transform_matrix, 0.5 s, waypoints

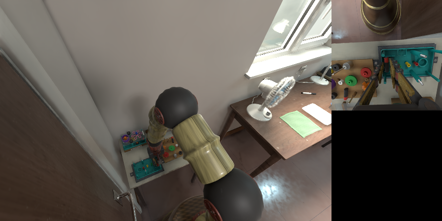R 452 167 44, -1 -1 -100, -22 98 0, 20. Camera 55 180 976, 66 -12 -74, -17 -99 0
matrix: -0.975 -0.220 -0.009 0.452 -0.220 0.975 -0.006 0.167 0.010 -0.004 -1.000 0.044; gripper: 0.020

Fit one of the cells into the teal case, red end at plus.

matrix: -0.975 -0.220 -0.008 0.452 -0.220 0.975 -0.005 0.168 0.009 -0.003 -1.000 0.056; gripper: 0.023
